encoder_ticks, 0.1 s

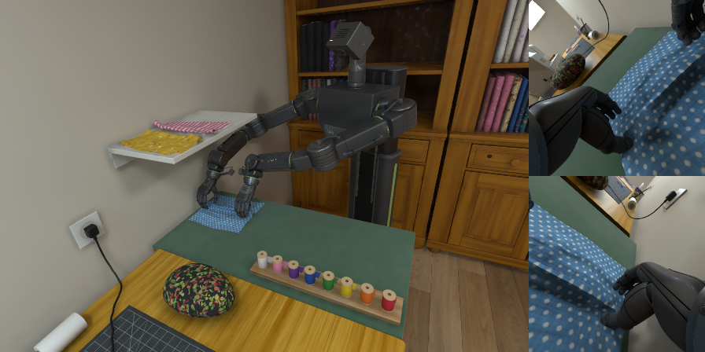R joints 58 47 -69 74 63 -44 12, 633 -285 24, 0 1 -100, 96 28 0, 41, tips 12 13 105, 17 66 105, 3 66 105, -10 66 103, -23 68 91. L joints 73 -15 -100 55 41 -81 101, 557 -131 25, 0 0 -100, -93 -36 0, 40, tips 12 -13 105, 18 -66 105, 3 -66 106, -10 -66 102, -23 -68 92. Torso joints 651. Base. Camera 1018 740 673, -49 -74 -45, -81 59 -9
2703,2587,1266,2895,2766,1546,2183,41,12,13,105,17,66,105,3,66,105,-10,66,103,-23,68,91,2873,1882,909,2670,2517,1129,3201,40,12,-13,105,18,-66,105,3,-66,106,-10,-66,102,-23,-68,92,651,0,0,2048

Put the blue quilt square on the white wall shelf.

2708,2580,1266,2885,2773,1539,2176,41,12,12,104,17,65,105,4,67,105,-10,67,103,-23,68,91,2873,1879,911,2660,2517,1133,3194,40,13,-13,104,18,-66,105,3,-66,106,-10,-66,102,-23,-67,92,650,0,0,2048
